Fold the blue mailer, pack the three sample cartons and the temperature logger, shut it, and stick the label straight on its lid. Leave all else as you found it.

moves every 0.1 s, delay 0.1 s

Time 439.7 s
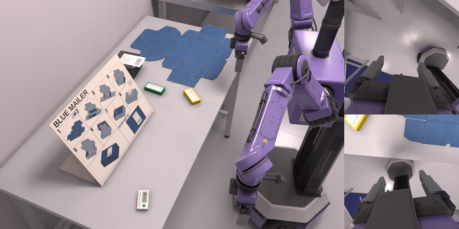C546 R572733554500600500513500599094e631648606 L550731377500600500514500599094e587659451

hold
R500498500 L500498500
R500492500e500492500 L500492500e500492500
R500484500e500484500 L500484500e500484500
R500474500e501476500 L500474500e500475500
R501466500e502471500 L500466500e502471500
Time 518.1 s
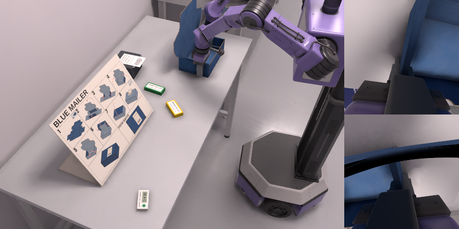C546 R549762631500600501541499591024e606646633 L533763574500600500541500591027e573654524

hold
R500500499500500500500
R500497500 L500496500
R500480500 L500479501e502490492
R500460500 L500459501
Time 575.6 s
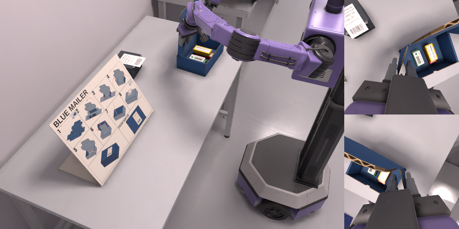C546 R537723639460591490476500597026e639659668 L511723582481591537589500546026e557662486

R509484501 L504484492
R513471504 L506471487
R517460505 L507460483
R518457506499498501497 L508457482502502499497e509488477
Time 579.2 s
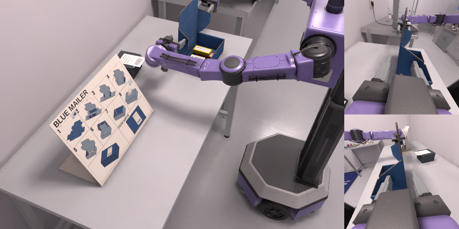C546 R535721641455521413411496546056e641696672 L507721587545521587588504454056e555699499

R489500477 L512500522
R489500481500500500487 L509500520500500500486
R490500487 L505500516
R492500492500501500477 L502500511500499500477
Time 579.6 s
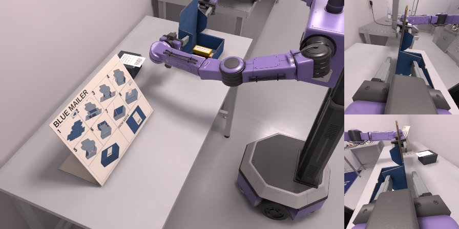C546 R531720635455521413411496546043e638696671 L510721594545521587588504453042e555699500

R494500497 L499500506
R496500499 L498500504
R497500499500500500500
hold
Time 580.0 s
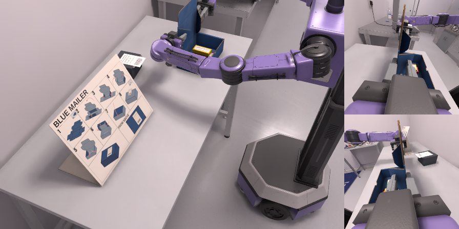C546 R530721634454521414411496546026e637696671 L510721596544521587589504454027e555699502

hold
R500500500500500500490 L500500501500500500490
R500500500500500500490 L500500501500500500490
R500500500500500500490 L500500501500500500491
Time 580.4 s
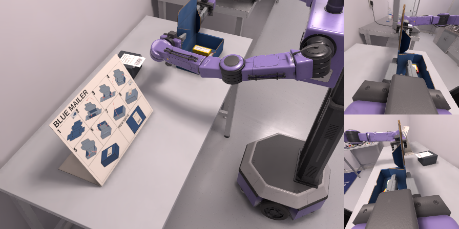C546 R529720634454521413411496546018e637696670 L510721596544521587589503454018e555699502

R500500500500500500491 L500500500500500500491
R500500500500500500494 L500500500500500500494
R500500500500500500495 L500500500500500500495
hold
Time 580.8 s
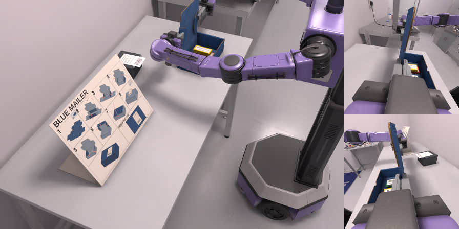C546 R530720634455521413411496546006e637696670 L510721596544521587589504454006e555699503

L500500500
hold
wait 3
R502500501500501500517
R504500503500501500526
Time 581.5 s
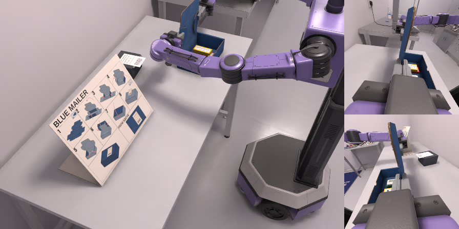C546 R530720634455521413411496545005e637696670 L510721596545521587589504454005e555699503

R507500505
R509500508
R512500515
R515500524 L501500499501500501500
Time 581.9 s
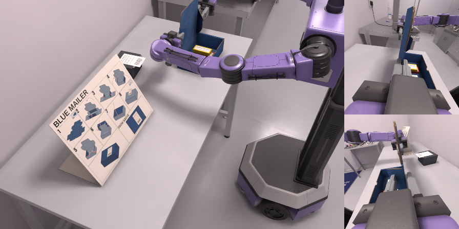C546 R532720635455521413411496546032e639696672 L510721596544521587589504454005e555699502

R517500534 L508502496505500509500e500508477
R519497540501501499500 L516503492509500518500e502514458
R519480529506503495500 L523506488513500526500
R518462511511505490469 L527509485515500530500
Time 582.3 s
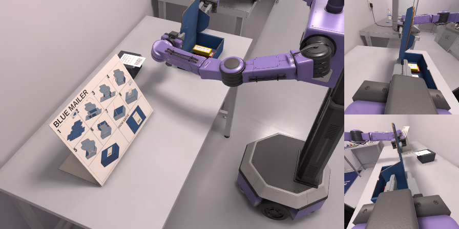C546 R537720645454521414411497546031e643695674 L512721595542520588588515455005e556702493

R515452484516507486500e529460515 L527513485516500532500
R513455462519508483500e525460511 L527516485516500533500
R510467445520509483500e514461505 L525519486516501533500
R507479435520510483500 L523522486516501532500
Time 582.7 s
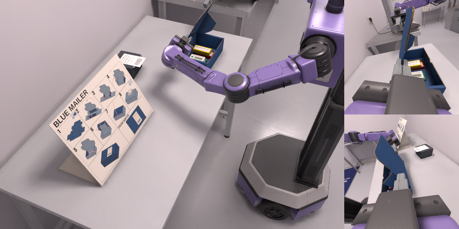C546 R541708641453541422415501552000e651683678 L520724591535518592578549461005e559708479

R506492430520511484500 L521524487516501532500
R506501428520511484500 L518525489515500530500
R507509427520511484500 L513520491511500523500
R508515427520512485500e469453476
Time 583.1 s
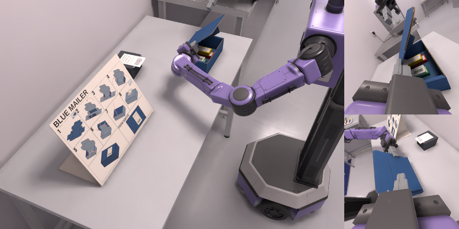C546 R543705620455564438421504561000e648670675 L527730588531513594556578471005e564715472

R510519428521512485500e463451468
R512522432520512486500
R518530446515509490500
R522538463509506494500
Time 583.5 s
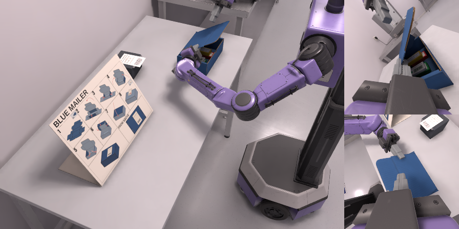C546 R546710599460581458429502571000e637656666 L528732587530512595549583475005e565716471

R522539479
R517535489
R511528494e497507501
R507525496
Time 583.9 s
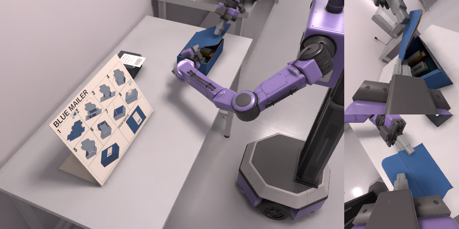C546 R552721591460585464433500574000e635655664 L528733586530512595548584474006e566716471

R503524498500502499500 L498498501
R500523501500504499500
R497523502500507499500
R494523504500510499500
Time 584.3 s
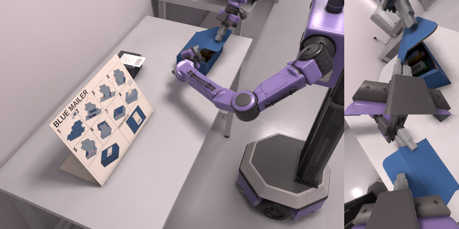C546 R552727591459585465434499575000e634656663 L528733586530513594548584473007e565716471

R492522505500512499500
R490519505500513499500
R490517506500514499500
R489515507500514499500e489498490
